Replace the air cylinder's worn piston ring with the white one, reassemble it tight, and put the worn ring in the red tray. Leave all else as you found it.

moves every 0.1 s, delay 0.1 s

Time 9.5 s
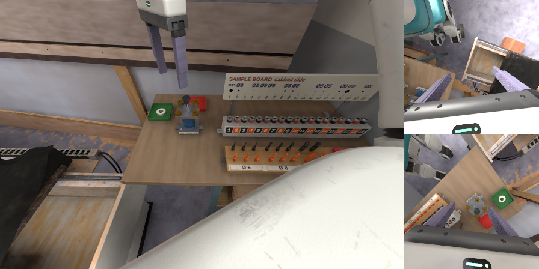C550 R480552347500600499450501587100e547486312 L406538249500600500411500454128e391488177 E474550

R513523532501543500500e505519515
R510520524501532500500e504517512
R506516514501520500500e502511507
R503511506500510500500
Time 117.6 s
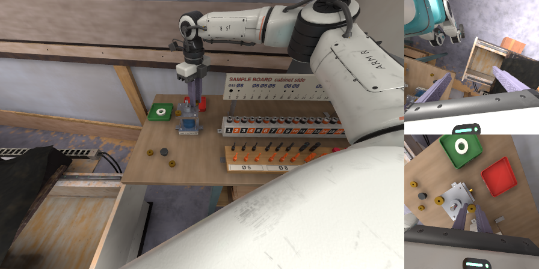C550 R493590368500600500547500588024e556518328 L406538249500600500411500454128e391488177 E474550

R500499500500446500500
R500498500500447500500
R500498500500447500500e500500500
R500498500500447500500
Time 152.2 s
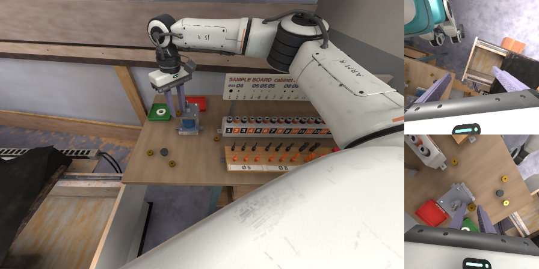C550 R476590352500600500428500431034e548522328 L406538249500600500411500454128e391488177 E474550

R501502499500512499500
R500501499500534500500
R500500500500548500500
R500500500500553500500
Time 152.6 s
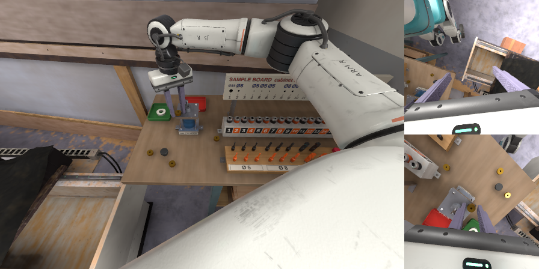C550 R476590352500600500406500467034e547522328 L406538249500600500411500454128e391488177 E474550

R500500500500553500500e498494499
R500500500500553500500
R500500500500553501500
R500501500500553501500
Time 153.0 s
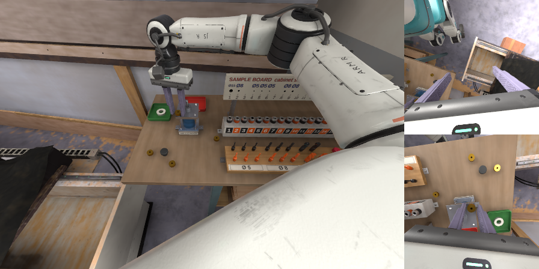C550 R476590352500600500411500545034e547520327 L406538249500600500411500454128e391488177 E474550

R501500500500553500500
R500500500500554500500
R499500500500554500500e499493498
R500500500500553500500
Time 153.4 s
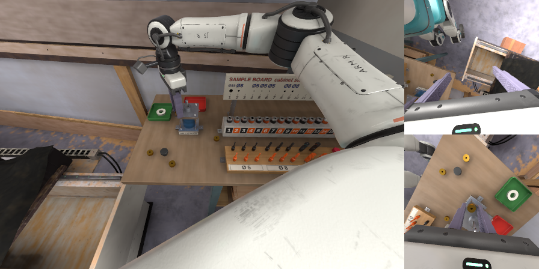C550 R476590352500600500471500596034e547518327 L406538249500600500411500454128e391488177 E474550

R500500500500553500500
R500500500501553500500
R500500500501553500500
R500500500500553500500
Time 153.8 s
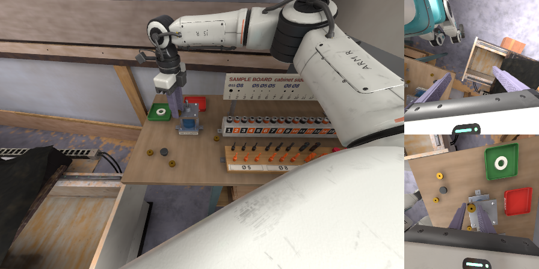C550 R476590352500600500549499587034e546516327 L406538249500600500411500454128e391488177 E474550

R500501500500553500500
R500500500500553500500e498493498
R500500500500553501500
R500500500501553501500
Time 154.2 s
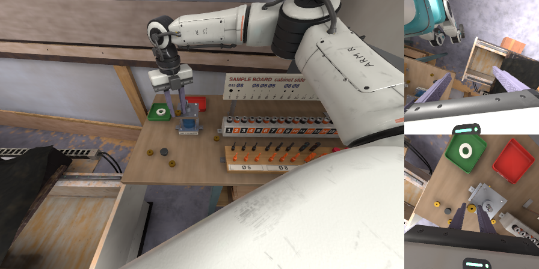C550 R476590352500600500597500525034e546514326 L406538249500600500411500454128e391488177 E474550

R501500500500553500500
R500500500500553500500
R500500500500554500500
R500500500500554500500e496491497
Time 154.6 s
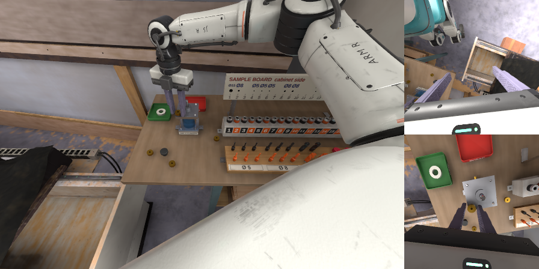C550 R476590352500600500585500448034e546512325 L406538249500600500411500454128e391488177 E474550

R500500500500553500500
R500500500500553500500
R500501500500541500500
R500500500500519500500
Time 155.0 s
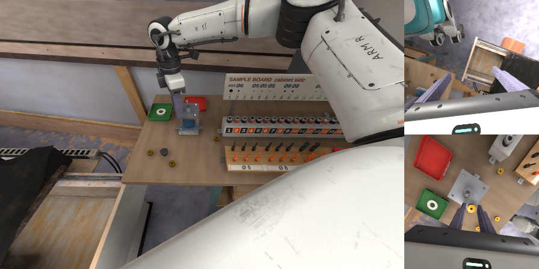C550 R476591352500600500528500404034e545509324 L406538249500600500411500454128e391488177 E474550

R500500500500505500500
hold
hold
R500500500500499500466
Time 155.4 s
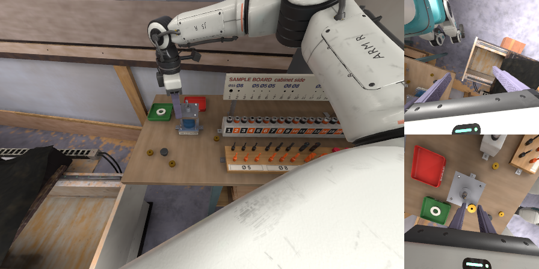C550 R476591352500600500523500403034e544508324 L406538249500600500411500454128e391488177 E474550

hold
hold
hold
hold
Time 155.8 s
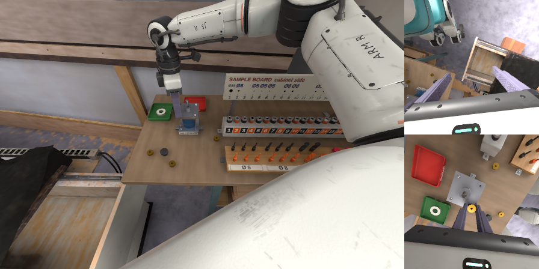C550 R476590352500600500524500403024e544508324 L406538249500600500411500454128e391488177 E474550

hold
R500500500500488500500
R500500500500467500500
R500500500500452500500
R500500500500448500500
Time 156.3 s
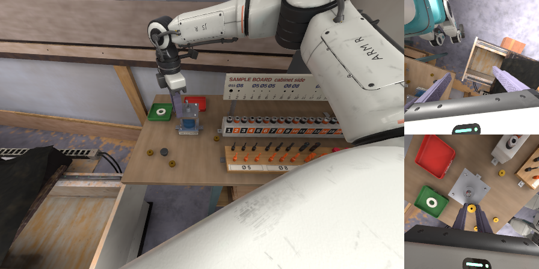C550 R476590352500600500562500422024e545510325 L406538249500600500411500454128e391488177 E474550

R500500500500447500500
R500500500500447499500
R500499500500447499500e500502500
R500499501500446500500
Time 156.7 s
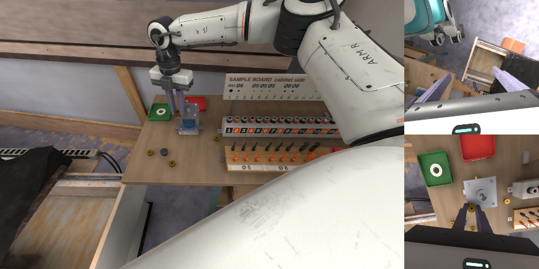C550 R476590351500600500600500490024e546513325 L406538249500600500411500454128e391488177 E474550

R500499501500446500500
R500499501500447500500
R500499500500447500500
R499499500500447499500
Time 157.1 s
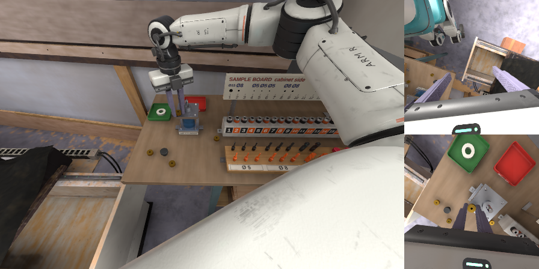C550 R476590352500600500576500565024e547515326 L406538249500600500411500454128e391488177 E474550

R499499500500447499500
R499499500500447500500
R499499500500447500500
R499499500500446500500e500501500
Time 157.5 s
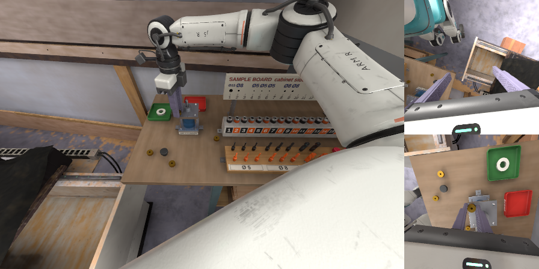C550 R476590352500600500506500600024e547518327 L406538249500600500411500454128e391488177 E474550

R499498500500446500500
R499498500500447500500
R499498500500447500500
R499498500499447500500
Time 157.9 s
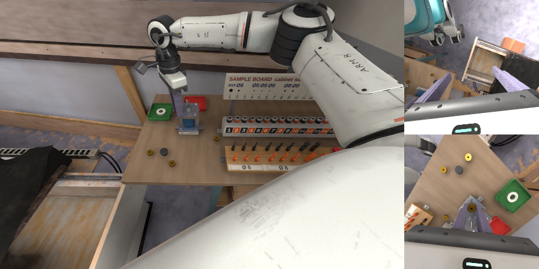C550 R476590352500600501432500573024e547519327 L406538249500600500411500454128e391488177 E474550

R499498500499447500500
R499498500500447500500
R499498500500446500500
R500498500500446500500e501499500
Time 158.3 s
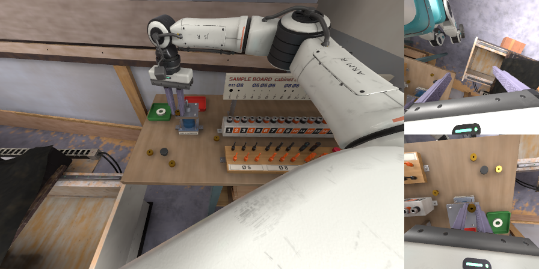C550 R476590352500600500400500501024e547521328 L406538249500600500411500454128e391488177 E474550

R500498500500447500500
R500498500500447500500
R500498500500459500500
R500498500500480500500
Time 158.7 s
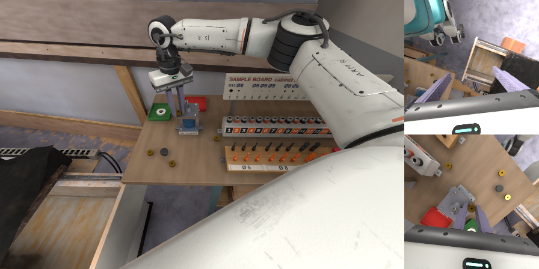C550 R476590352500600500425500434024e548522328 L406538249500600500411500454128e391488177 E474550

hold
hold
R500498500500500500510
hold
hold
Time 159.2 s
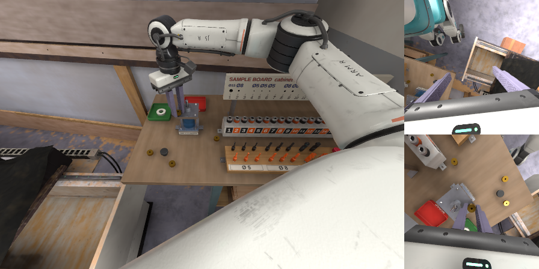C550 R476590352500600500428500431028e548522328 L406538249500600500411500454128e391488177 E474550

hold
R500501499500504499500
R500501499500522500500
R500500500500542500500
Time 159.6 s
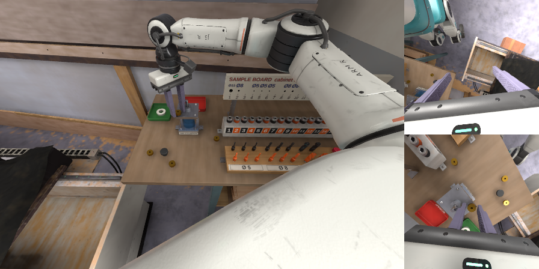C550 R476590352500600500424500436034e547522328 L406538249500600500411500454128e391488177 E474550

R501500500500552500500
R500500500500553500500
R500500500500553500500e499495499
R500500500500553500500
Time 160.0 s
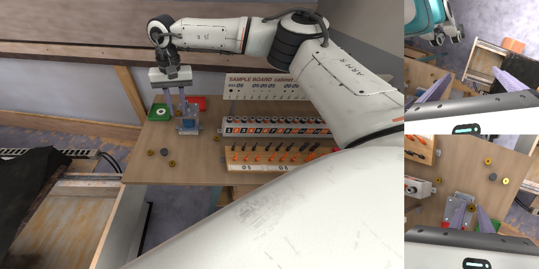C550 R476590352500600500400500506034e547521327 L406538249500600500411500454128e391488177 E474550

R500501500500554501500
R500501500500553501500
R500500500500553500500
R500500500500553500500e500492498
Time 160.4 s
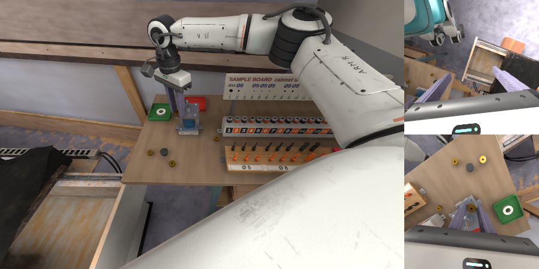C550 R476590352500600500435500576034e547519327 L406538249500600500411500454128e391488177 E474550

R500500500500553500500
R500500500500553500500
R500500500500554500500
R500500500501554500500
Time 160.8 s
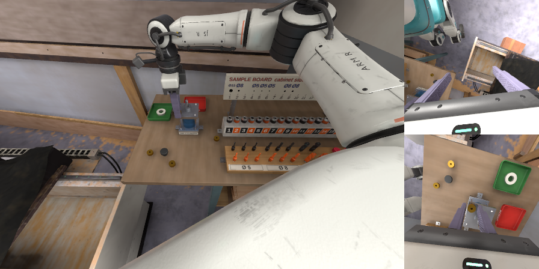C550 R476590352500600500511500599034e547517327 L406538249500600500411500454128e391488177 E474550

R500500500501553500500
R500500500500553500500
R500500500500553500500
R500500500500553500500e498493498
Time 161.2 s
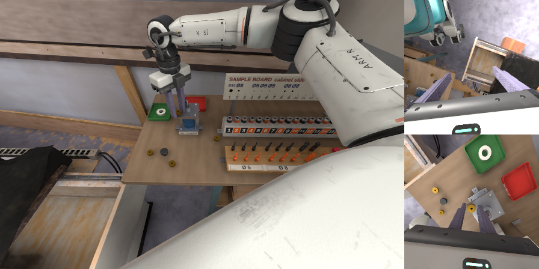C550 R476590352500600500579500561034e546515326 L406538249500600500411500454128e391488177 E474550

R500500500500553501500
R500500500501553500500
R500500500500553500500
R499500500500553500500
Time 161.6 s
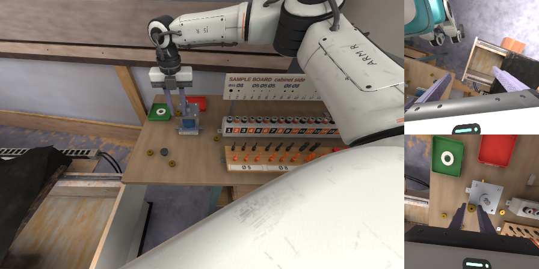C550 R476590352500600500599500485034e546512325 L406538249500600500411500454128e391488177 E474550

R500501500500553500500
R500500500500553500500e498490496
R500500500500553500500
R500500500500550500500
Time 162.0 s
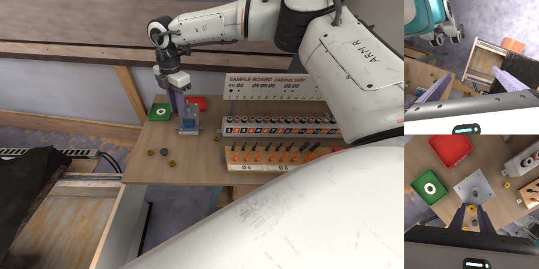C550 R476590352500600500558500419034e545509324 L406538249500600500411500454128e391488177 E474550

R500500500500531500500
R501500500500511500500
hold
R500500500
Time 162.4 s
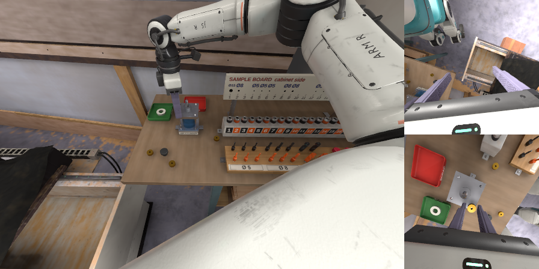C550 R476590352500600500523500403034e544508324 L406538249500600500411500454128e391488177 E474550

R500500500500499500466
hold
hold
hold
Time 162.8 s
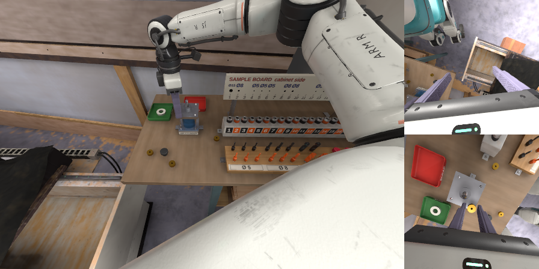C550 R476590352500600500524500403024e544508324 L406538249500600500411500454128e391488177 E474550

hold
hold
R500500500500497500500
R500500500500478500500
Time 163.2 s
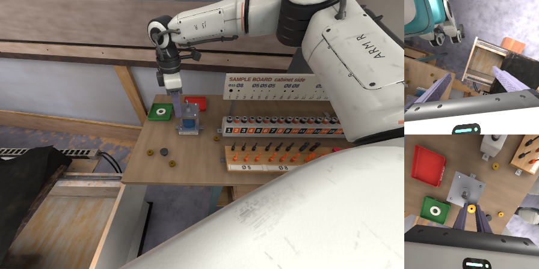C550 R476590352500600500526500403023e545508324 L406538249500600500411500454128e391488177 E474550

R500500500500458500500
R500500500500449500500
R500500500500447500500
R500500500500446500500
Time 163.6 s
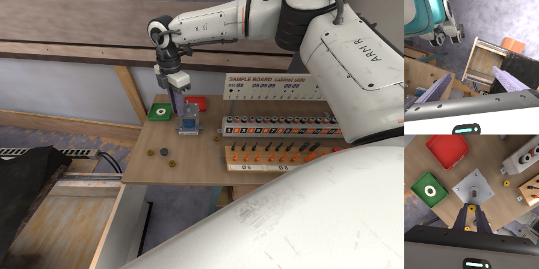C550 R476590352500600500582500443023e546511325 L406538249500600500411500454128e391488177 E474550

R500499500500446500500
R500499500500447500500
R500499500500447500500
R500499500500447500500
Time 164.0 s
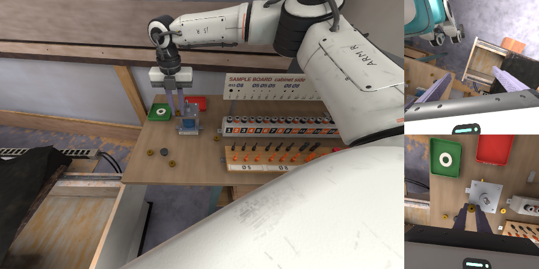C550 R476590352500600500598500520023e547514326 L406538249500600500411500454128e391488177 E474550

R500499500500447500500e498502501
R500499500500447500500
R500499500500447500500
R500499500500446499500
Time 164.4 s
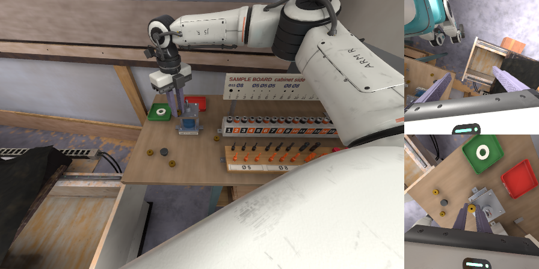C550 R476590352500600500553500585023e547516327 L406538249500600500411500454128e391488177 E474550

R500499500500446500500
R500499500500447500500
R500499500500447500500
R500498500500447500500
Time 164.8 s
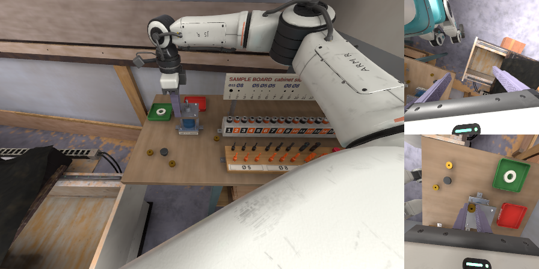C550 R476590352500600500476500597023e547519327 L406538249500600500411500454128e391488177 E474550

R500498500500447500500e500500500
R500498500500447500500
R500498500500447500500
R500498500500446500500
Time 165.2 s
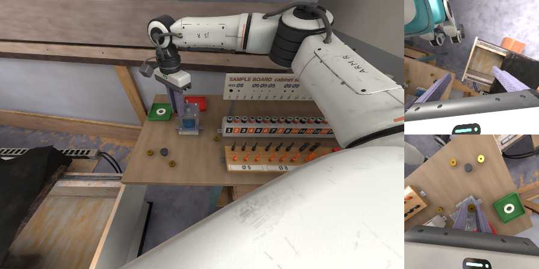C550 R476590352500600500413500550023e547520327 L406538249500600500411500454128e391488177 E474550

R500498500500446500500
R500498500500447500500
R500498500500447500500
R500498500500447500500
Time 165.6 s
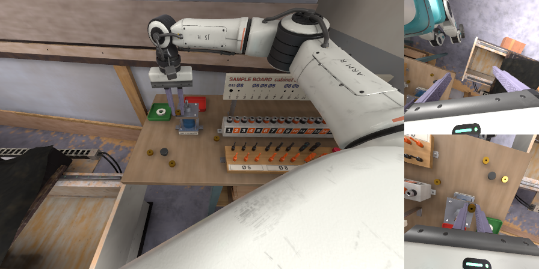C550 R476590352500600500404500472023e548522328 L406538249500600500411500454128e391488177 E474550

R500498500500450500500
R500498500500469500500e498497500
R500498500500489500500
hold
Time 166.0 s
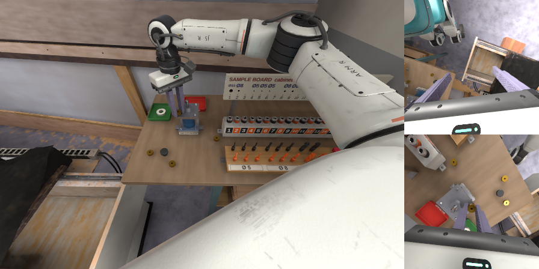C550 R476590352500600500428500431023e548522328 L406538249500600500411500454128e391488177 E474550

hold
R500498500500500500511
hold
hold
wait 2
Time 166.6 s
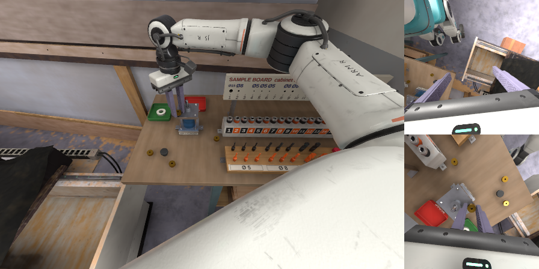C550 R476589352500600500428500431034e548522328 L406538249500600500411500454128e391488177 E474550

hold
R500501500500504499500
R500500500500523500500
R500500500500542500500
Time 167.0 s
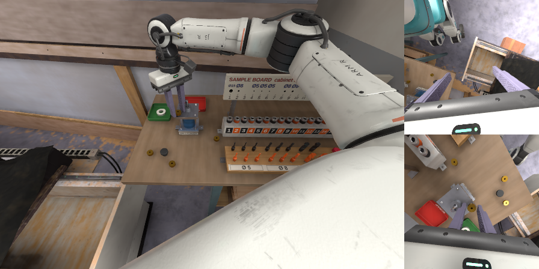C550 R476590352500600500423500436034e547522328 L406538249500600500411500454128e391488177 E474550

R500500500500551500500
R500500500500553500500
R500500500500554500500
R500500500500554500500
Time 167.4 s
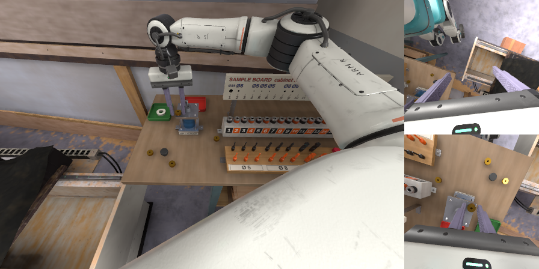C550 R476590352500600500400500506034e547521328 L406538249500600500411500454128e391488177 E474550

R500501500500553500500e499495499
R500501500500553500500
R500500500501553500500
R500500499501553500500
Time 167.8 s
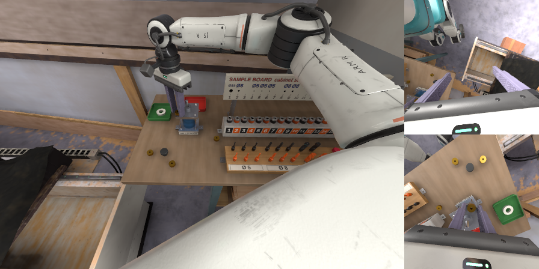C550 R476590352501600500436500577034e547519327 L406538249500600500411500454128e391488177 E474550

R500500499500553501500
R500500500500553501500e500494499
R500500501500553500500
R500500500500553500500
